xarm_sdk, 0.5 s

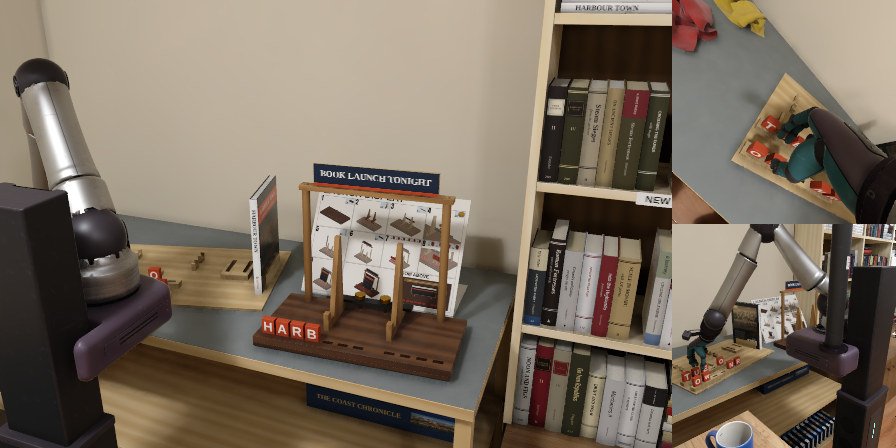R 410 396 108, 1 -1 -100, 97 25 1, 33, tips 15 23 124, 23 71 125, 6 71 125, -10 40 66, -22 39 60. Base. Camera -788 -826 802, 86 35 -36, 38 -93 -1
arm.set_servo_cartesian([410.4, 395.7, 107.7, 179.6, 0.7, 104.3])
arm.set_gripper_position(289)
arm.move_thumb(15.5, 23.1, 124.3)
arm.move_index(23.4, 70.9, 125.4)
arm.move_middle(6.1, 70.7, 125.2)
arm.move_ring(-10.0, 39.9, 66.1)
arm.move_little(-21.5, 38.7, 59.8)
base.move(0.0, 0.0, 0.0)

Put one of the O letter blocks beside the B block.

arm.set_servo_cartesian([407.9, 415.1, 80.7, 179.8, 0.2, 104.5])
arm.set_gripper_position(292)
arm.move_thumb(15.5, 22.6, 124.2)
arm.move_index(23.4, 70.8, 125.4)
arm.move_middle(6.1, 70.6, 125.2)
arm.move_ring(-10.1, 40.1, 65.7)
arm.move_little(-21.3, 38.7, 59.9)
